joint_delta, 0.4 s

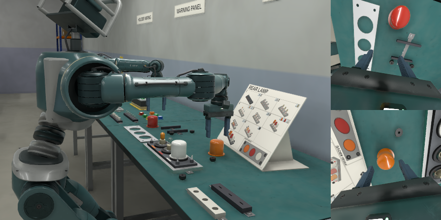R joints 92 15 -94 67 -87 87 -39, 558 -71 84, 0 0 -100, -100 0 0, 71. L joints 102 65 -100 102 -85 90 -53, 449 337 118, 0 0 -100, 100 0 0, 70. Torso joints 303. Base. Camera -113 -1164 419, 37 91 -19, 93 -37 2

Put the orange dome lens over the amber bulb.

R502501501500501502499500 L492542478376486486334500 T498 B500500500
